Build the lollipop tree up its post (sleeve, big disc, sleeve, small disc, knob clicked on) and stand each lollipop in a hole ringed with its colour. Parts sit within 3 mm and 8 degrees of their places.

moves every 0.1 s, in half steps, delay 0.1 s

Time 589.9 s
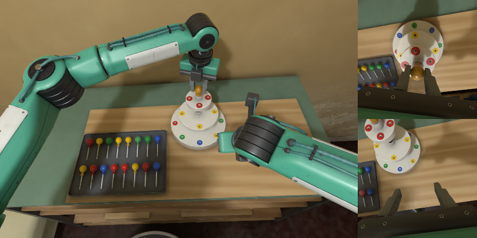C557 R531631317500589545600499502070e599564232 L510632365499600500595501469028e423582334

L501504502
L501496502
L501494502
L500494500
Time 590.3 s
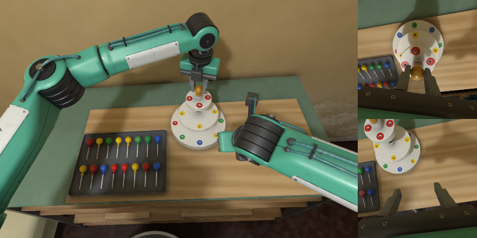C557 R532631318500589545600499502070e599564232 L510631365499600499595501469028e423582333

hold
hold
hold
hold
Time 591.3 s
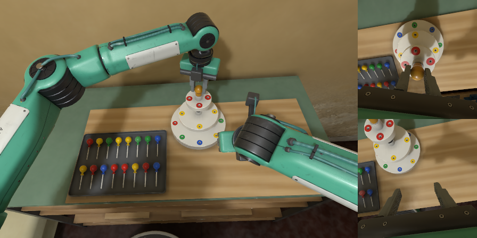C557 R532631317500589545600499502070e599564232 L510632365499600499595501469028e423582334

R564500529 L495468496
R577498532 L488446486500498500500
R583498534e514520476 L461462458496496500500
R578498534e509514483 L432498430489494501500
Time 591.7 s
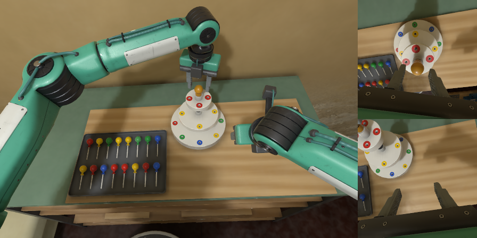C557 R544632323500589545600499502070e602568227 L509626364499600498595501469049e422580333

R562498530500500500500 L408532430484492504500
R547498522 L401546445481490503500e406530520
R526498511 L399554458481488503500e403534515
L396554464481488503500e400538510
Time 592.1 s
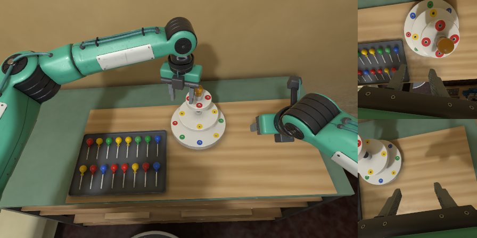C557 R558632329499590545600500503070e604571224 L493630352497599490597500474049e403582338

L392554471480490504500e402542504
L392554475480490504500e405540498
L393556477480490502500
L394556479480490502494
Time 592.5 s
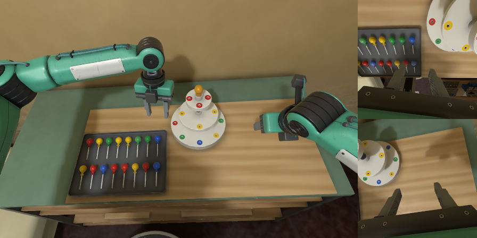C557 R560632329499589545600499503070e604571224 L472641347496597477598500482049e383589339

L395552480480490502500
L394554479481490503489
L394552479480488502500e414530472
L395552480480488502500
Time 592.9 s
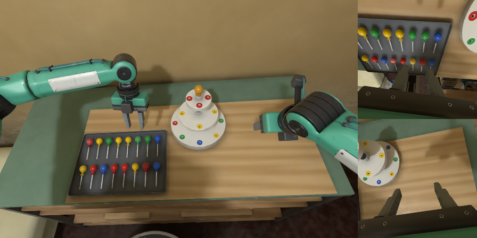C557 R559632329499589545600499503070e604572223 L450653343497593463599499489038e362598336

L400552480482490501500
L403556483484492500500
L412556485484492500500
L423558485487492501500
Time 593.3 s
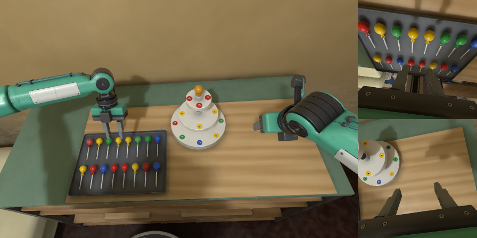C557 R559632329499589545600499503070e604571224 L429664340500587452600499497038e345604328

L446558489491494500500
L466552492494496501500
L485532494
hold
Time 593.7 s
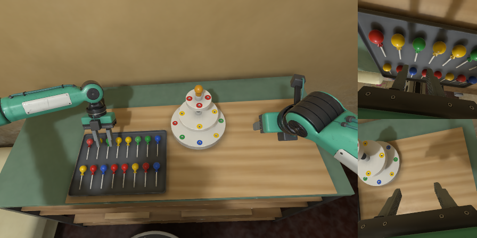C557 R559631329500589545600499502070e604571224 L417676338502583445600499502038e337610323

hold
hold
L500498500
hold
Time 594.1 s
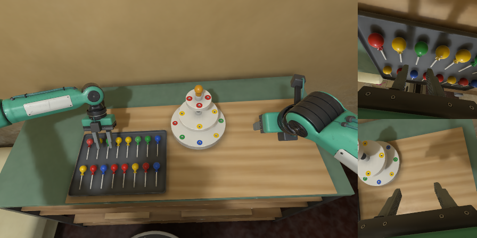C557 R559632329499589545600499502070e604571224 L417678337502583445600499502038e336610323

R497498499
hold
hold
hold
L498514497500500500486e504500503
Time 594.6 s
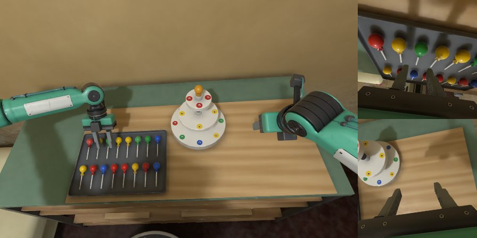C557 R559632330500589545600499502070e604571224 L417678338502583445600499502038e337610323

L497530495500500500476
L497536495
L497532495
L498520497
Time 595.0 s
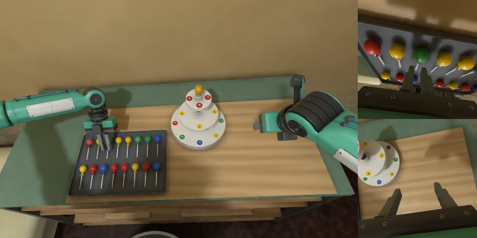C557 R559632330499589545600499502070e604571224 L416683337502583444600499502014e337611323

L499508498
L499502498
hold
L499500498500500500495
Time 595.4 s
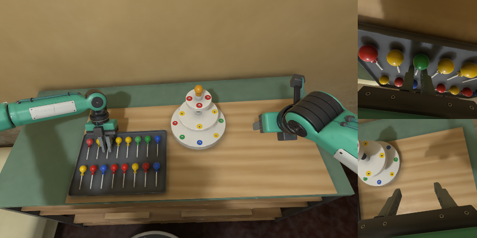C557 R559632329499589545600499502070e604571224 L416685337502583445600499502014e337613323

hold
hold
hold
L499500498500500500491
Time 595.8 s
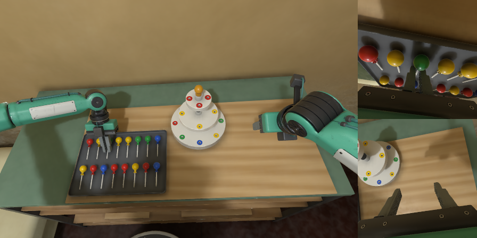C557 R559632329499589545600499502070e604571224 L416685337502583444600499502009e337613323

hold
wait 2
L502484499
L503456501502502499500
L513436511509508500500
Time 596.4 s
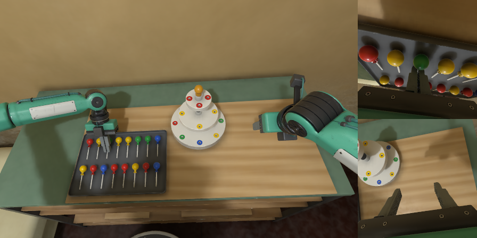C557 R559632330499589545600499502070e604571224 L416685337502583444600499502002e337612323

L530434525518518499500
L545450537524528498500e542470530
L552468540527530494500e550472532
L545482537524528494500e544482526
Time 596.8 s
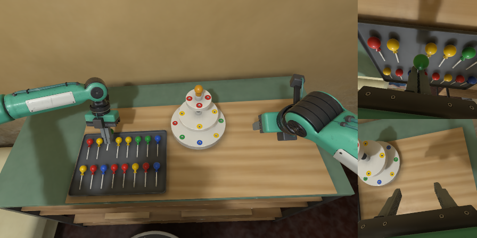C557 R559631329500589545600499502070e604571224 L422673342497589454599499490002e341607326

L534488529519522494500e536492519
L520492516512512498500e519498510
L508494507506504499500
L502498499502502499500
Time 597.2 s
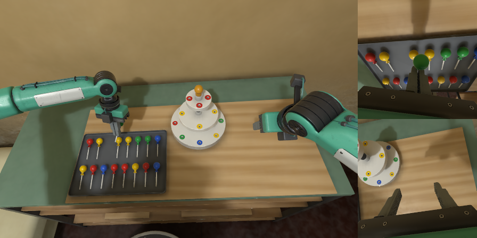C557 R559632330499589545600499502070e604571224 L429670348494594466597498475002e348604330

hold
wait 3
L499500498
hold
hold
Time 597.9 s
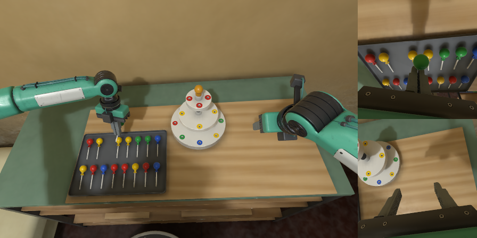C557 R559632329499589545600499502070e604571224 L430670348494594468596498474002e348604330

hold
L511496508505506497500
L523492517511512496500
L536488528517520493500
L545484537522528490500
